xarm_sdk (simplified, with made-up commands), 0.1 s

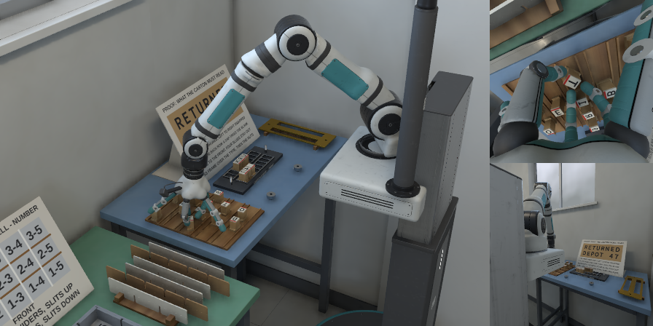R 531 312 50, 9 6 -99, 20 -98 -4, 34, tips 0 -26 147, 113 -37 129, 15 20 146, -15 20 146, -113 -37 129. Base. Camera -392 1678 1220, 41 -76 -51, -88 -47 -1
arm.set_servo_cartesian([530.7, 312.0, 49.5, -177.7, -5.5, 11.5])
arm.set_gripper_position(183)
arm.move_thumb(0.0, -25.5, 146.9)
arm.move_index(112.6, -36.8, 129.4)
arm.move_middle(14.5, 19.9, 146.3)
arm.move_ring(-14.9, 20.0, 146.3)
arm.move_little(-112.9, -36.6, 128.7)
base.move(0.0, 0.0, 0.0)

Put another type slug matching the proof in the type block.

arm.set_servo_cartesian([530.8, 312.5, 44.3, -177.7, -5.6, 11.5])
arm.set_gripper_position(186)
arm.move_thumb(0.0, -26.0, 146.9)
arm.move_index(112.5, -36.8, 129.4)
arm.move_middle(14.0, 19.2, 146.7)
arm.move_ring(-14.9, 20.0, 146.2)
arm.move_little(-112.0, -36.4, 129.3)
base.move(0.0, -0.1, 0.0)
